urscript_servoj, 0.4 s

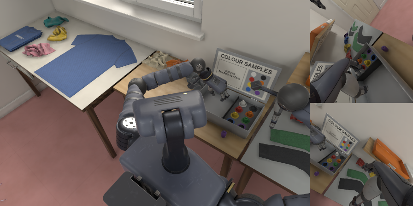R joints 122 50 -85 123 -91 93 -107, 443 -161 352, 0 0 -100, 100 0 0, 96, tips 15 -12 123, 21 106 124, 4 106 125, -13 107 122, -28 104 102. L joints 71 43 -64 92 93 -67 -52, 586 135 141, 28 0 -96, -1 100 0, 37, tips 14 -21 124, 24 -73 125, 7 -73 126, -10 -40 66, -22 -39 59. Torso joints 604. Base. Camera -165 -187 1006, 45 49 -75, 64 -76 -11
servoj([2.1356, 0.8773, -1.4748, 2.1480, -1.5949, 1.6269, -1.8735]) # right
rq_move(0) # right
set_thumb([0.015, -0.012, 0.123]) # right
set_index([0.021, 0.106, 0.124]) # right
set_middle([0.004, 0.106, 0.125]) # right
set_ring([-0.013, 0.107, 0.122]) # right
set_little([-0.028, 0.104, 0.102]) # right
servoj([1.2356, 0.7470, -1.1136, 1.5975, 1.6297, -1.1632, -0.9150]) # left
rq_move(156) # left
set_thumb([0.014, -0.021, 0.124]) # left
set_index([0.024, -0.073, 0.125]) # left
set_middle([0.007, -0.073, 0.126]) # left
set_ring([-0.010, -0.040, 0.066]) # left
set_little([-0.022, -0.039, 0.059]) # left
set_torso([0.604])
set_base([0.000, 0.000, 0.0000])

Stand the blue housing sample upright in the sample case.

servoj([2.1356, 0.8771, -1.4753, 2.1493, -1.5960, 1.6272, -1.8725]) # right
servoj([1.1473, 1.0224, -1.0694, 1.8256, 1.7516, -1.1561, -0.9977]) # left
set_thumb([0.015, -0.021, 0.124]) # left
set_middle([0.006, -0.073, 0.125]) # left
set_little([-0.021, -0.039, 0.059]) # left
set_base([0.000, 0.000, -0.0006])
